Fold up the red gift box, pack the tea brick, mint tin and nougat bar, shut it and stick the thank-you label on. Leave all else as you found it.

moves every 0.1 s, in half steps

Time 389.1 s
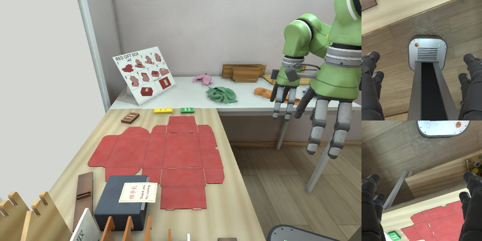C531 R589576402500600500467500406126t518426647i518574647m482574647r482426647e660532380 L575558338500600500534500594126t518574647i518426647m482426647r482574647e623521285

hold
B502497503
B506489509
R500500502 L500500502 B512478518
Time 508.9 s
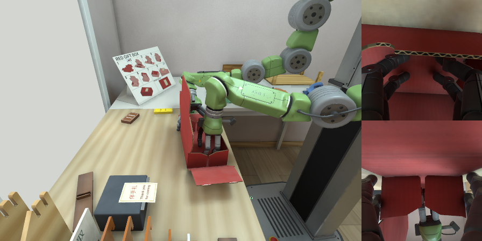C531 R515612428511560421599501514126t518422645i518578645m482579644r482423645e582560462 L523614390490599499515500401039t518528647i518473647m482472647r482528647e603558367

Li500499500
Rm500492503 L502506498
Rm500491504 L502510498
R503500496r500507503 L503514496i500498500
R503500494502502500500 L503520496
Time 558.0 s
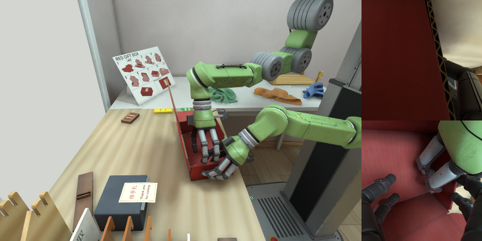C531 R518603370506593463520463409090t518452646i518558645m482557645r482452646e581546431 L519610357428568487517499401005t518512645i518491643m482495645r482515646e641569356

Ri500480503m500482503 Lm500512494
R505538505i500478503m500481503
Ri500477502m500479503 Lr500478490
Ri500476502m500479502
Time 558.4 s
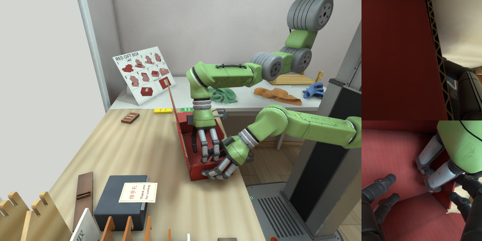C531 R518602370506592462520462410088t518452646i518556646m482555646r482452646e581546431 L519610357428568487517499401005t518512645i518491643m482495645r482515646e641569356

Ri500476501m500479502
Ri500475501m500478502
Ri500475501
R505544509i500475500m500479501
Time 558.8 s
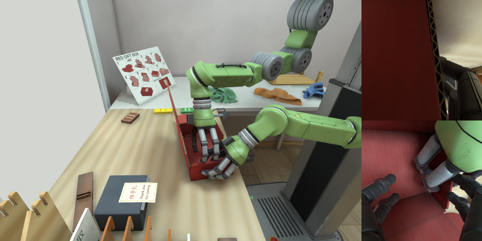C531 R518602370506592462520461410083t518452646i518551646m482550647r482452646e581546431 L519610358428568487517499401005t518512645i518491643m482494645r482514646e641569356

Ri500475500m500479501
R504546511
R504548515i500476500
R504550515 Li501511494m501516492r501482491
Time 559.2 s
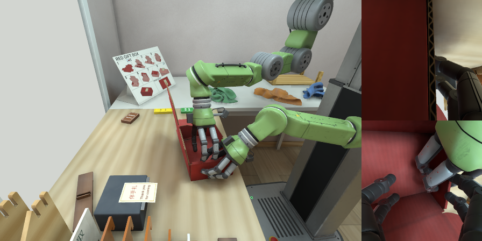C531 R518601370506592462520461410081t518452646i518549647m482548647r482452646e581546432 L519610358428568487516499401005t518512645i518491643m482492646r482512646e641569356

R503550517m500481500
R503552517 L500498500500500500500
R503554517i500475499
R503556517i500473499 Lm501516492
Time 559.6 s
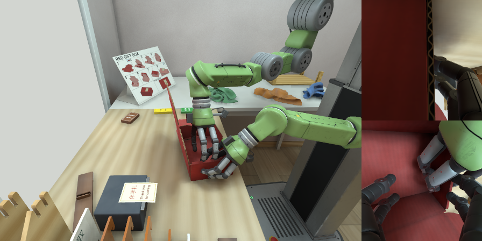C531 R518602371506592461520461410084t518452646i518552646m482551647r482452646e581546432 L519610358427568488516499401005t518512645i518491643m482492646r482512646e641569356

R503560517m500477500 Lm501516492
R504560515i500470499 Lm501516492
R504560515i500468499m500474500 L500498500t500493497m501516492r501482491
Ri500467499m500473500 Lm501516492r501482491
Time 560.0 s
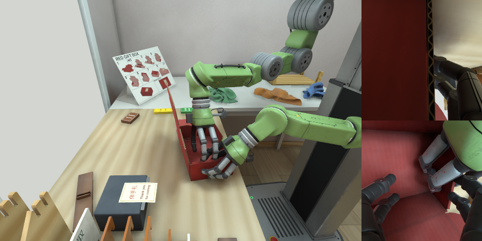C531 R518602372506591460520460411086t518452646i518555646m482553646r482452646e581547433 L519610358427568487516499401005t518512645i518491643m482492646r482512646e641569356

Ri500465498m500472499 Lm501516492r501482491
Ri500464498m500471499 Lm501516492r501482491
Ri500463498m500470499 Lm501516492r501482491
Ri500462497m500469499 Lm501516492r501482491
Ri500461497m500468499 Lm501516492r501482491
Ri500460497m500467499 Li501512493m501516492r501482491
Ri500459496m500466498 L500500500i501512493m501516492r501482491
R506560515i500458496 L500502500i501512493m501516492r501482491
Ri500457496m500465498 L500506500500498498500m501516492r501482491
R507560515m500464497 L502510498501498496500m501516492r501482491
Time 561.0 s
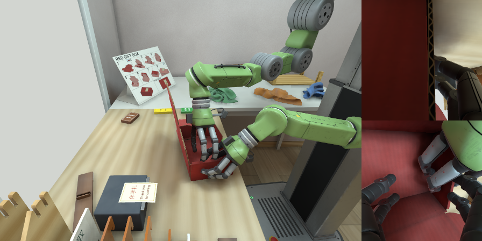C531 R518602371506591460520459411085t518452646i518553646m482552646r482452646e581547433 L519610358427567487517499401005t518512645i518491642m482492646r482512646e640569356

R509562516 L502516498501498496500i501512494m501516492r501483491
Ri500457495m500463497 L502522498501496496500r501483491
L502526498501496494500i501512494m501517492r501483492
R509564518m500462497 L503530496m501517492r501483492
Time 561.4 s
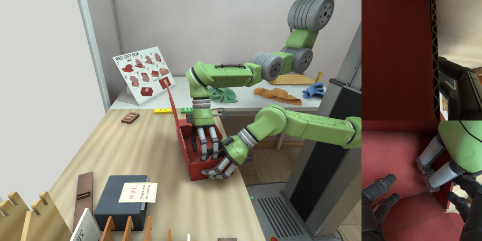C531 R518602371506591459519459411084t518452646i518552646m482551646r482452646e581547433 L519611358428568486519500402005t518512645i518491642m482491646r482511645e640569356

R509564518m500462496 L505532497499498492500i501511494r501484492
L505534497t501491496i500508497m500518491
R509564518m500461496
L505534497501498494500
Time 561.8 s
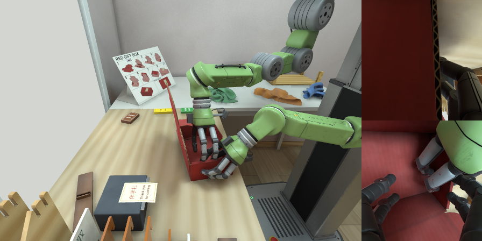C531 R518602371506591459518459411083t518452646i518552646m482551646r482452646e581547433 L519611358428568486519500402005t518512645i518491642m482491645r482511645e639570356

hold
Rm500460495
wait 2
L505536497
L505538497
R509566518 L505544497
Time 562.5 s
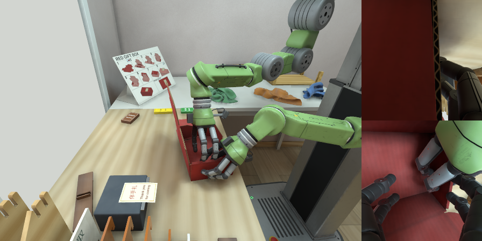C531 R518602371505591459518459411083t518452646i518551646m482550647r482452646e581547433 L519611358428568486520500402005t518512645i518491642m482491645r482511644e639570356

R509568518m500460494 L507548497
Rm500460494 L507550497
L507552497
Rm500460494
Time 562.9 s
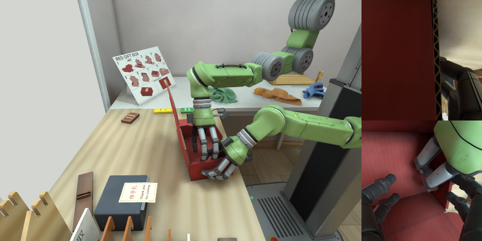C531 R518602371505591459518459411082t518452646i518550646m482549646r482452646e581547433 L519612358429569486519500402005t518512645i518491642m482491645r482511644e639570356

hold
hold
hold
R509556518t500505500i500487501m500489500r500506500 L507546497
R509538516t500510500i500495501m500497500r500512500 L505542497
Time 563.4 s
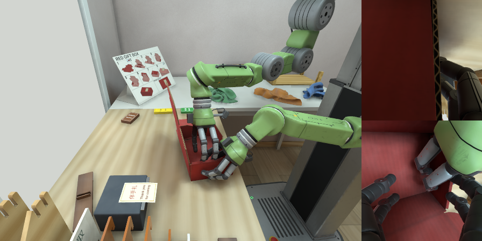C531 R518602371505591460518459410082t518453646i518551646m482550646r482453646e581547433 L519612358430570486519500402005t518512645i518491642m482491645r482511644e638570356

R508506512t500510500i500497501m500498500r500512500 L505538497
R508470503t500510500i500497501m500497501r500512500 L504530499
R504436503t500511500i500498501m500497501r500512500 L504524499
R500418510t500511500r500512500 L504518499
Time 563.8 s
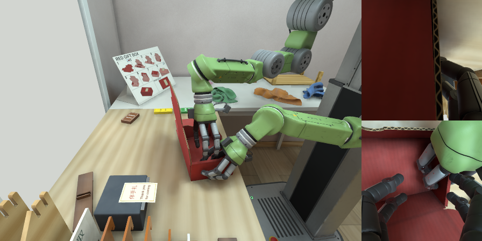C531 R519596373506594468518467407069t518467646i518551647m482551646r482468647e581543432 L519612358430570486519500402005t518512645i518491642m482491645r482511644e639570356

R499432538t500511500r500511500 L504512499
R497448566t500504500r500505500 L504510499
R497470591498498498500t500504500r500504500 L504508501
R494490605494500497500i500496500m500495500r500503499
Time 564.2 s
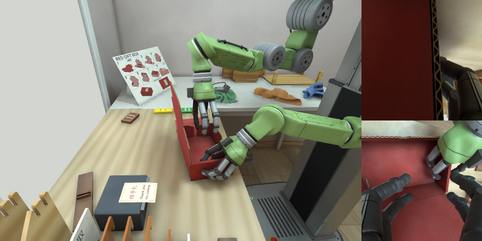C531 R518584385506595468518468407060t518476646i518552647m482551647r482477647e583538437 L519612358430570486519500402005t518512645i518491643m482491645r482511644e640569356

R491504612490500498500t500505498i500490500m500489500r500508497
R489512614488500498500t500502500i500496500m500496500r500501500
R489516614490500496500i500494500m500494500
R487516613490500496500i500491500m500491500r500497502
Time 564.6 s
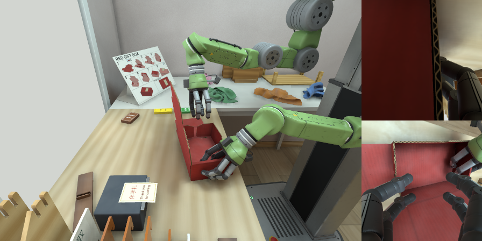C531 R516585406507592462518461410051t518479646i518546647m482544647r482481645e586539448 L519612358430570486519500402005t518512645i518491643m482491645r482511644e640569356

R483518611490500498500i500488500m500488500
R481520610490500498500i500488500m500488500
R477522610490500498500i500488500m500488500
R474522605490500498500i500488500m500488500
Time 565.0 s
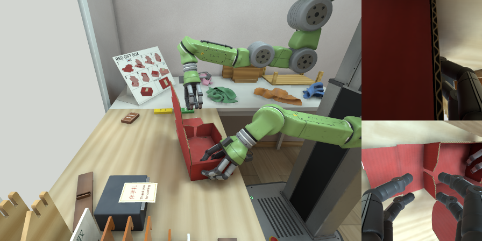C531 R512588430509588454517453413039t518479646i518534647m482532647r482479647e582540457 L519612358430570486519500402005t518512645i518491643m482491645r482511644e640569356

R476530595492500499500t500501500i500499500m500499500r500501500
R480538582492500499500t500505499i500496499m500496499r500507498
R488550559t500500501i500497500m500497500r500499500
R492556533500500500500t500499500i500495500m500495500r500498500
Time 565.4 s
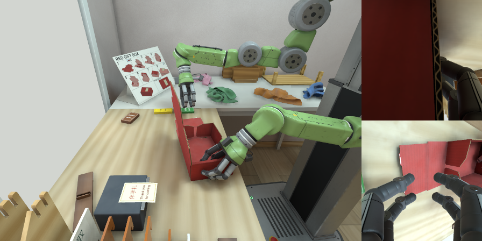C531 R507597451511584448517446417028t518482646i518526646m482524646r482482646e575541466 L519612358430570486520499402005t518512645i518491643m482491645r482511644e640569356

R497550516i500495500
R499534506t500499500
R502518502
hold
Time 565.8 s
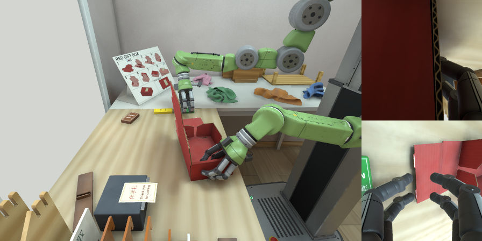C531 R506605454511585448517447417026t518479646i518521646m482521647r482479646e574545467 L519612358430570486520499402005t518512645i518491643m482491645r482511644e640569356

hold
hold
hold
hold
R501500496
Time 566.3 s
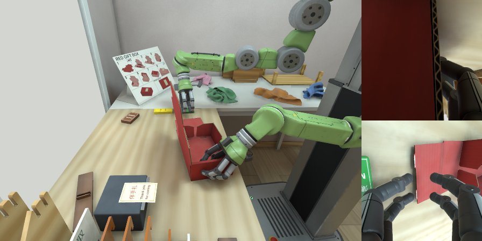C531 R506605454511585448517447417026t518479647i518521646m482521647r482479646e574545467 L519612358430570486520499402005t518512645i518491643m482491645r482511644e640569356

hold
Re498528502
hold
Li500509496
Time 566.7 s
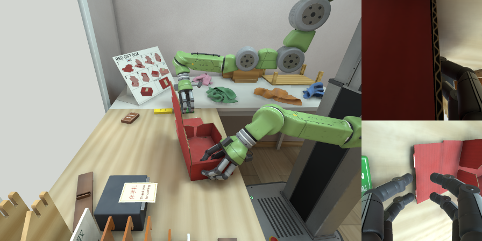C531 R506605453511585448517447417026t518479647i518521646m482521647r482479646e574546467 L519612358430570486520499402005t518512645i518491643m482491645r482511644e640569356

hold
R503510494
R506522489
R509532485500502500500
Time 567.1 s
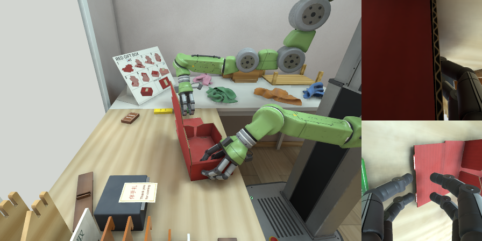C531 R507609452511585448516447417026t518479647i518521646m482521647r482479646e574548466 L519612358430570486520499402005t518512645i518491643m482491645r482511644e640569356

R509534485
R507526485
R505516485
R505506485
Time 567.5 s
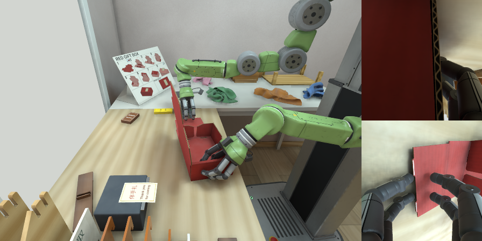C531 R508613449510585448516447417025t518480646i518521646m482521647r482479646e576551465 L519612358430570486520499402005t518512645i518491643m482491645r482511644e640569356

R505502483
R505498485
R504490487t500498500
R504478490t500498500
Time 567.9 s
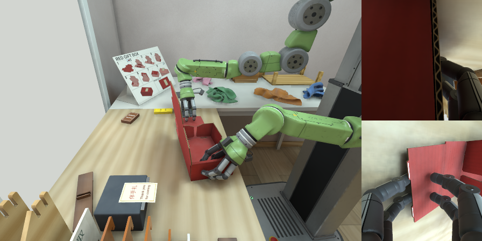C531 R508612446510585448516447417026t518479646i518521646m482521647r482479646e577551464 L519612358430570486520499402005t518512645i518491643m482491645r482511644e640569356

R504468490t500499500
R504466489
R504464487
R505464481
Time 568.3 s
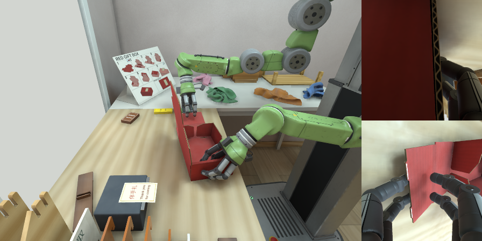C531 R509605444510585448516447417027t518478647i518521646m482521647r482479646e578548463 L519612358430570486520499402005t518512645i518491643m482491645r482511644e640569356

R506466477t500501500
R504472476i500499500m500499500r500501500
R504480478t500505499i500494498m500493498r500507498
R504488487t500507498i500490497m500490497r500511497
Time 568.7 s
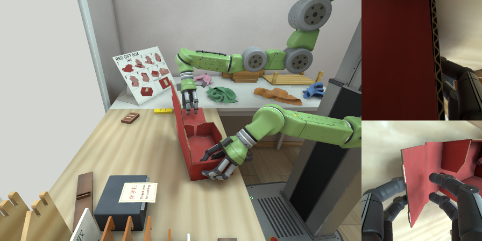C531 R510599439510585448516447417022t518480646i518518646m482518646r482481646e580546461 L519612358430570486520500402005t518512645i518491643m482491645r482511644e640569356

R502494498498500500500t500505498i500493497m500493497r500509497
R497498516492500499500i500496500m500497500r500505499
R494502534488500498500t500500501i500500501m500501501r500501500
R492516549486500498500t500495502i500508503m500508503r500492502
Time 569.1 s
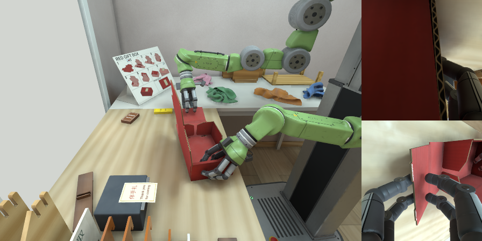C531 R509600443511581443515442420014t518483645i518513645m482514645r482485645e578545463 L519612358430570486520500402005t518512645i518491643m482492645r482512644e640569356

R491532555486500498500r500491502
R493546543488500498500r500491502
R498550526492500499500r500497500
R503540505r500501500
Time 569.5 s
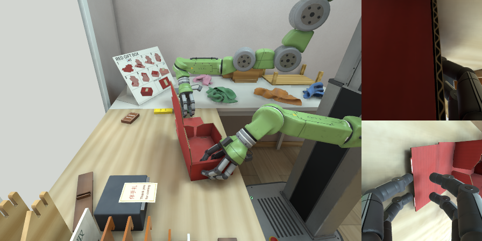C531 R507609451513576436514435425025t518479647i518520647m482520647r482477647e572547469 L519612358430570485520499402005t518512645i518491643m482492645r482512644e640569356

R505524485498502502500
R508510465r500502500
R510502453498500500500
R511500445496500499500
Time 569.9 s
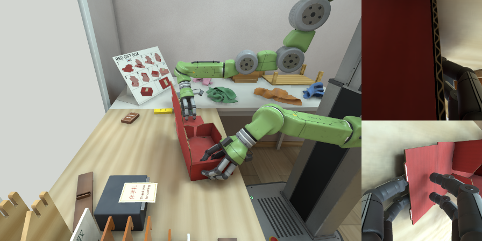C531 R509612444513575435514434426026t518479647i518520647m482520647r482479647e574550467 L519612358430570485520499402005t518512645i518491643m482492645r482512644e640569356

R512498443494500499500
R510496451494500499500
R509492461494500499500
R506480475488500498500
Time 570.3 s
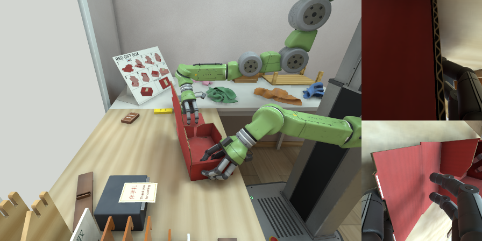C531 R511610434513572432513431429026t518479647i518520647m482520647r482478647e577551463 L519612358430570485520499402005t518512645i518491643m482492645r482512644e640569356

R505464483480500497500
R503446480474500496500
R504436474474500496500t500501500
R508436463r500501500 Lm501516491r501482492
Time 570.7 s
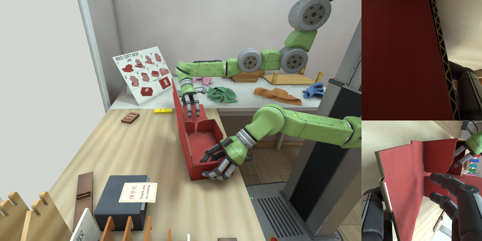C531 R511600430515560422511420441026t518478647i518520647m482520647r482478647e576547464 L519612358430570485520500402005t518512645i518491643m482493645r482513645e640569356

R513442449498500500500 Lt500492496m501515492r501481492
R513452437514500502500 Li501510496m501514493r501481492
R514464431526498504500r500502499
R512478439528500505500t500502499 Li501509496m501513493r501480491
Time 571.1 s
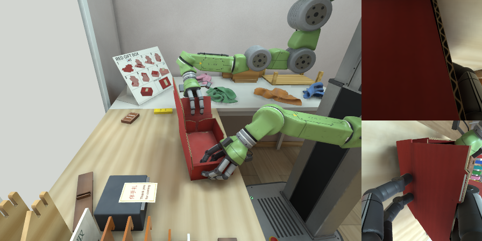C531 R514590416514569429513428432026t518478647i518520647m482521647r482478647e582544458 L519612358430570486520500402005t518511645i518491642m482494644r482514645e640569356

R510488455526500504500r500503499
R506494475516500503500
R503498494
R497498518496500499500 Li501510496m501514494r501479491
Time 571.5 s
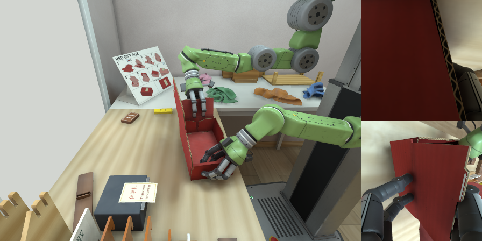C531 R515589412512576436514435425026t518479646i518521647m482521647r482478647e584543454 L519612358430570486520500402005t518511644i518491642m482493644r482513645e640569356

R493496543490500498500t501502500 Li501510496m501514494r501479491
R487494573484500497500 Li501510496m501514494r501479491
R484494595478500496500r500502500 Li501510496m501514493r501480491
R482498606478500496500t500499500r500501500
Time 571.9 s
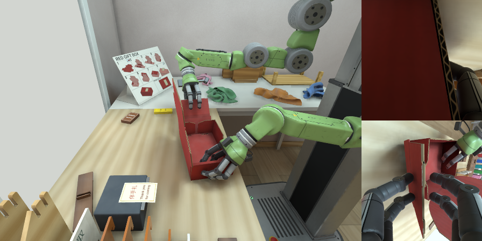C531 R512588426514568428512427433024t519480646i518521647m482521647r482480646e580541460 L519612358430570485520500402005t518511644i518491642m482492645r482512645e640569356

R481504608480498497500t499499500r500499500
R483518601484498497500 Li501510496m501516493r501481491
R485528585486500498500
R490532557490502498500
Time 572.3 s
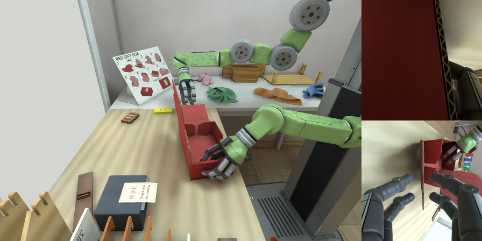C531 R508592449516557419511418445025t518479646i518521647m482521647r482479646e569539473 L519612358430570485520499402005t518512644i518491642m482492645r482512644e640569356

R494528534496500499500
R500516514500500500500
R502504502
hold
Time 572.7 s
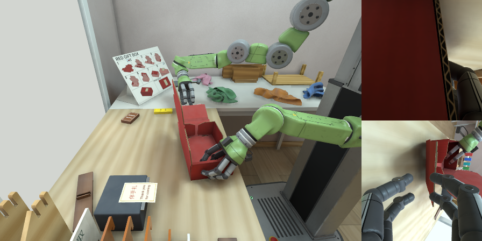C531 R507595452516555418510417446025t518479646i518521647m482521647r482479646e567540476 L519612358430570485520499402005t518512644i518491642m482492645r482512644e640569356

hold
hold
R505514497498500500500
R507528495496502499500 L504508499498500498500
